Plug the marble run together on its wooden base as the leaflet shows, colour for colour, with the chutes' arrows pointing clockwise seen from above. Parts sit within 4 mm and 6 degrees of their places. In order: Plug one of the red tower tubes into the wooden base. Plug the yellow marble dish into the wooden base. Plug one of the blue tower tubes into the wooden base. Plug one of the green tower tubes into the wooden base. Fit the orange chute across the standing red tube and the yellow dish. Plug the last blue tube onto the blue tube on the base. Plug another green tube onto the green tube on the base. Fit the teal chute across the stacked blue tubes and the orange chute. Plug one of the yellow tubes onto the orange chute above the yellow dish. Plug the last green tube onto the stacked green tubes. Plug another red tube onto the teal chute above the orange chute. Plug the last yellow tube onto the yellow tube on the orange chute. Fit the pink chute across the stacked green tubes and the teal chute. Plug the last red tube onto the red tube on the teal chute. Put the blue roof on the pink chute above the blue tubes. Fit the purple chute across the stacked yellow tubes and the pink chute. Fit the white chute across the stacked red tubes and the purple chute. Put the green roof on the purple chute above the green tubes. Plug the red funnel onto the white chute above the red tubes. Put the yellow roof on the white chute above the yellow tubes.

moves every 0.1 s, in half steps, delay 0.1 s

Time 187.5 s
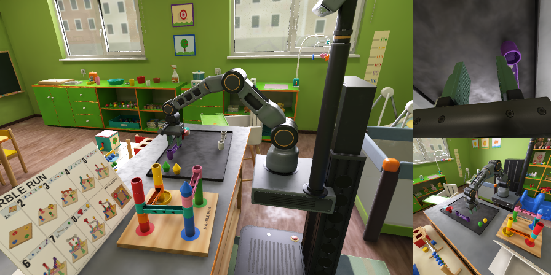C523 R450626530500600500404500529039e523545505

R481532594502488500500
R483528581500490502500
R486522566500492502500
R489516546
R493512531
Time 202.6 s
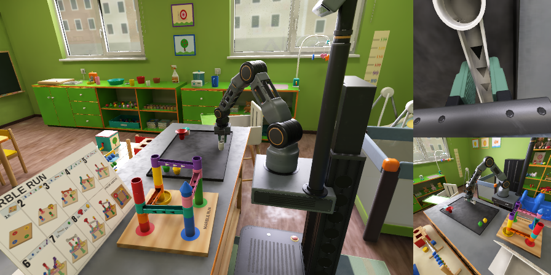C523 R515648582502599514599500485023e548539528

R497458495500496500500
R480446472500480500500
R464446447500462500500
R453450429500450500500
R449460422500446500500
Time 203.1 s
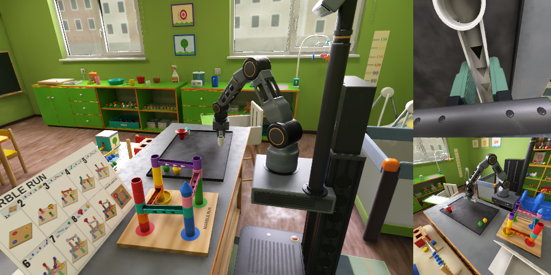C523 R511637576500599514600500500023e550533520

R444468419500444500500
R444472417500444500500
R443472415498444500500
R443472413498442500500
R443474413500442500500
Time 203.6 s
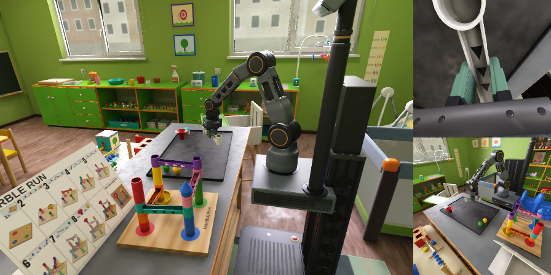C523 R497627554493599513587500550023e552528506

R443474415500444500500
R443474415498444500500
R443474415498444500500
R443474413500444500500
R443476413500442500500
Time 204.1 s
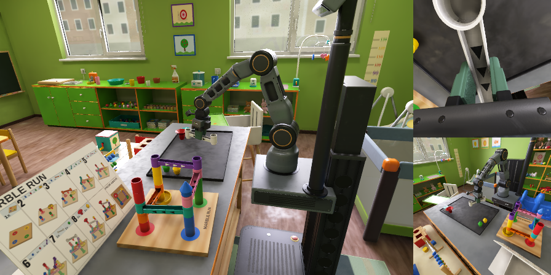C523 R482619531488599507549500587023e552526498

R443476413498442500500
R445474415498444500500
R445474415500444500500
R443474415500444500500
R443476415498444500500
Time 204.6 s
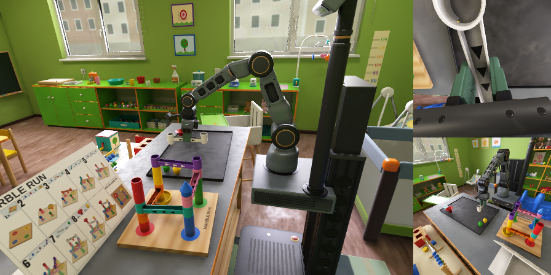C523 R467612507486599500496499600023e548527492

R445474415498444500500
R447474414498444500500
R447476414500444500500
R445476415500444500500
R445474415498444500500
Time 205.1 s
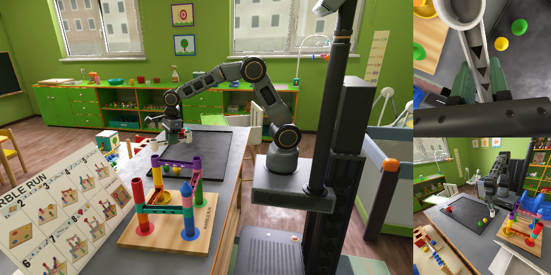C523 R452604484489599493445500584023e538531487

R448474416498444500500
R448474416499444502500
R448476416499444502500
R449478422500448500500
R456480433500456500500
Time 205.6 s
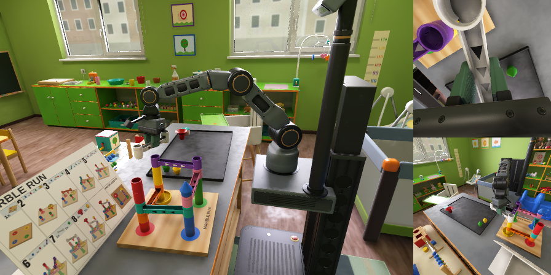C523 R437596460494599488410500544023e523543478

R465482443499464502500
R475486459499478502500
R482492471
R490498486
R499502496500500500500
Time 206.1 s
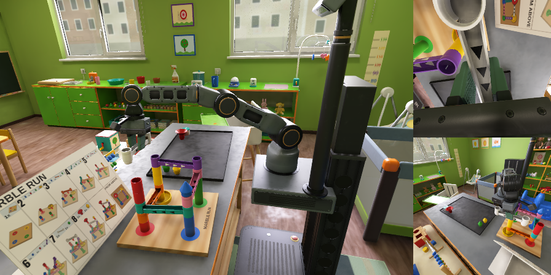C523 R428591446498599487402500518023e510561471

R502502501
hold
hold
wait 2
R502502501
R504502501
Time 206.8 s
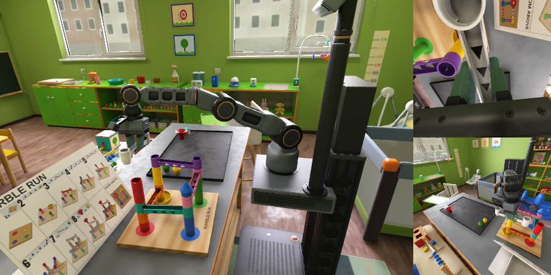C523 R428591446498599487402500518023e509563471

hold
hold
hold
R509504487
R518504473
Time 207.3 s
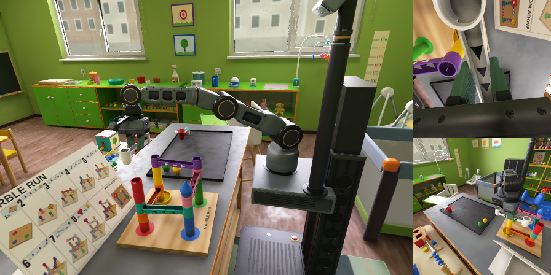C523 R428591446498599487402500518023e509562471

R528504458
R534506448500498500500
R535506444
R532506446
R528504456
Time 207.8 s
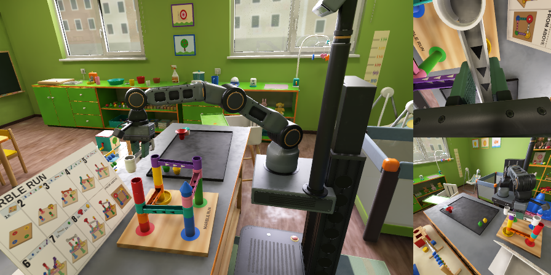C523 R436592433498599487401500517023e516554466

R524502465
R518502475
R512504482
R506508490
R501512498
